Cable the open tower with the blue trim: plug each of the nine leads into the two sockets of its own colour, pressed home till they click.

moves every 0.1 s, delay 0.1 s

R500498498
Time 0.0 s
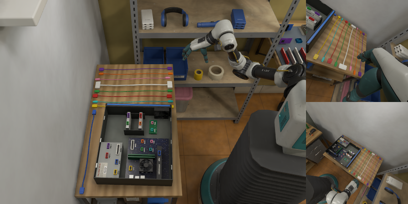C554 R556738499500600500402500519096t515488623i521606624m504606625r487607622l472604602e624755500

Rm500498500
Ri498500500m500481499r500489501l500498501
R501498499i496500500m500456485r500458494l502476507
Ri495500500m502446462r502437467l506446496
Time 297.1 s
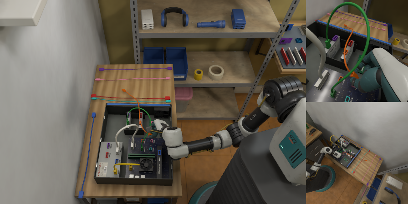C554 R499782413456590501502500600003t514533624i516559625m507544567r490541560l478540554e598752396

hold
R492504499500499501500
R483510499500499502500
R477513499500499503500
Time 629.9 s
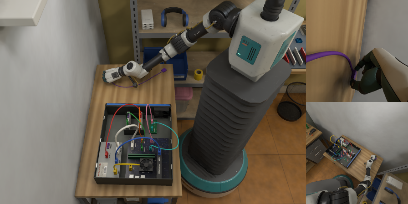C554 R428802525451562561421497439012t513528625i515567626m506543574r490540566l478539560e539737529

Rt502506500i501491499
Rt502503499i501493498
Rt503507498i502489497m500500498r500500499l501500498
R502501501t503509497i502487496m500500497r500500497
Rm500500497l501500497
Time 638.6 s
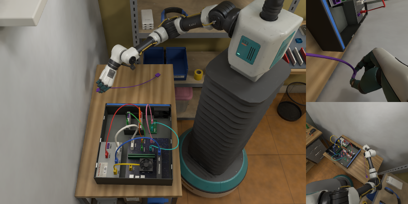C554 R430769475437577498502499400009t514530624i515564626m507545562r490543556l478542551e527720540

R494491509499511487500
R495491508499511488500
R495491507500511487500
R497493506500509490500
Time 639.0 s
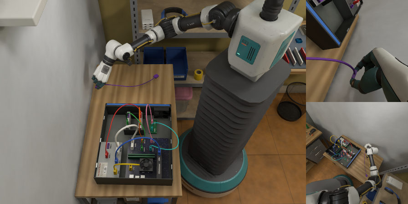C554 R428766479452588506486499401009t514530624i515564626m507545562r490543556l478542551e523718538

R499495503500505495500
R501498501
hold
hold
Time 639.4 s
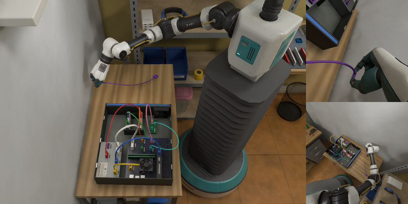C554 R427765480459591509480501402009t514530624i515564626m507545562r490543556l478542551e521717536

hold
hold
B502501505
B509506518
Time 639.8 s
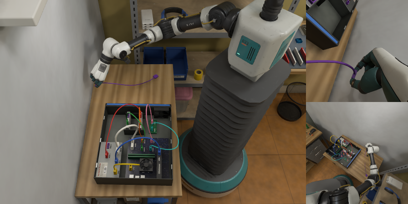C554 R427765480459591509480501402009t514530624i515564626m507545562r490543556l478542551e521717535

Rt501513496 B518512536
B526517551
B530520561
B531521563
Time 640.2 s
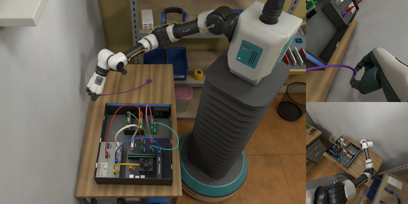C554 R425765451458591504491500400009t513530624i515564626m507545562r490543556l478542551e514718519

B528519557
B522515545
B512509527
hold
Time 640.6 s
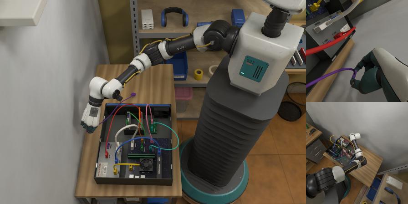C554 R427766408458591498506501400009t513530624i515564626m507545562r490543556l478542551e504717489

hold
hold
R501499498
hold
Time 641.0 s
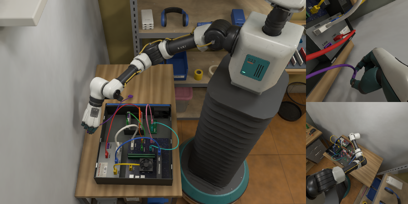C554 R427765410458591498507500400009t513530624i515564626m507545562r490543556l478542551e503717487

hold
hold
hold
hold
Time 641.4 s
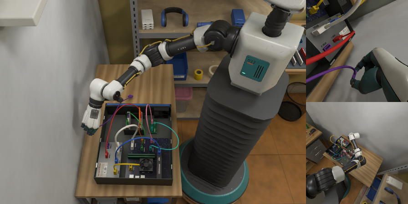C554 R428765408458591498507501400009t513530624i515564626m507545562r490543556l478542551e503717486

hold
hold
R504495496500501493500
R508493492500503486500
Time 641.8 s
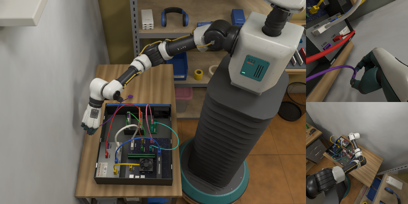C554 R428765408459591498507501400009t513530624i515564626m507545562r490543556l478542551e503717486

R510492489500503483500t502514497i502486496
R512494490501503482500t502513497i502487496
R513496490500503482500
R516498489500503483500
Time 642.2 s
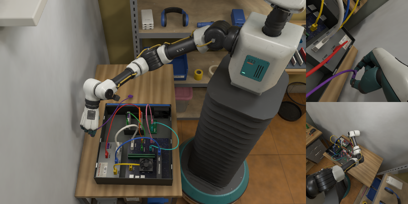C554 R432764404482598500502500400010t513530625i515563626m507545562r490543556l478542551e501718479

R519502489500502484500
R520505489500501485500
R519510491500501487500
R517513492500501489500
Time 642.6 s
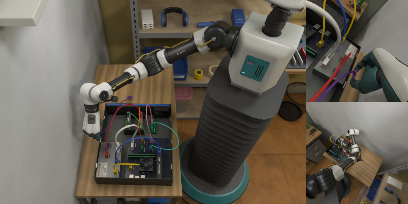C554 R440766400504600500500500400010t513530625i515563626m507545562r490543556l478542551e501719471

R514516494500500492500
R511518496500500494500
R507512499
hold
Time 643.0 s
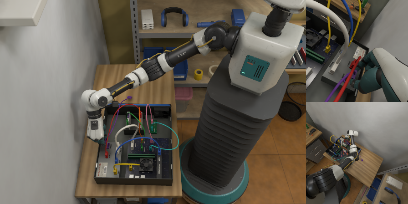C554 R446773398516599500499500400010t513530625i515563626m507545562r490543556l478542551e502721466

hold
hold
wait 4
R505500501500501500500
R508503501499501500500
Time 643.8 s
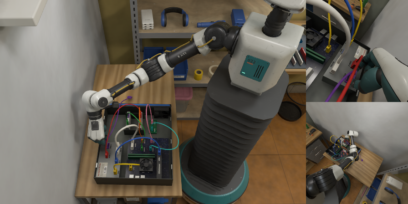C554 R446773398515599500499500400010t513530625i515563626m507545562r490543556l478542551e503722465

R507505500499501500500
R504504500
hold
R502500500
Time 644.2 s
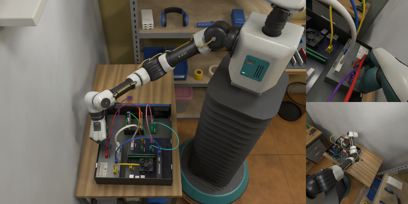C554 R448776398516599499498499400010t513530625i515563626m507545562r490543556l478542551e504723467

hold
hold
hold
R502499500501499500500
R503500500502499500500
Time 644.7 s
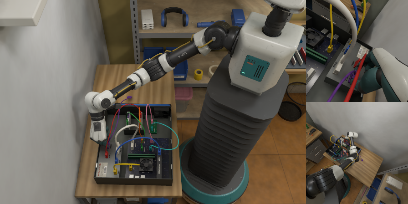C554 R448776398516599499498499400010t513530625i515563626m507545562r490543556l478542551e504723467

hold
R502499500
hold
hold
R502499499500499500500
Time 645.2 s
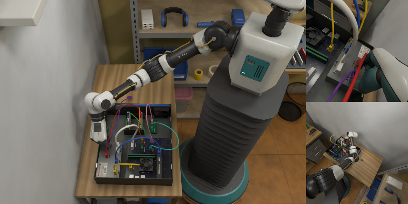C554 R448777398516599501499501400010t513530625i515563626m507545562r490543556l478542551e504723466

R502500499
R502502499
R501502500
R500503501
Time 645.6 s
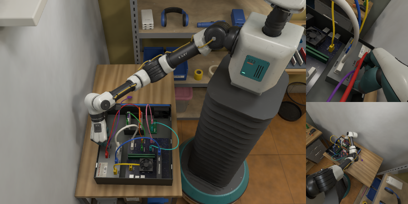C554 R448778398516599501500501400010t513530625i515563626m507545562r490543556l478542551e504724465

R500503501t502514496i502486496
R499503501t502516496i503484495
R498503501t502518495i503482494
R497503501t502521494i503480493
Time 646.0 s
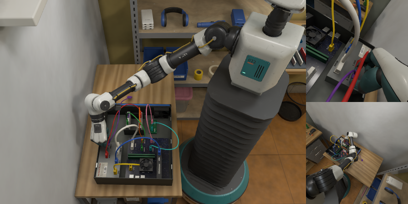C554 R448778398516599500500501400010t515529625i515563626m507545562r490543556l478542551e504724464

R497503501t502523492i503478491
Rt502525491i504476490
R500504501
Ri504476491
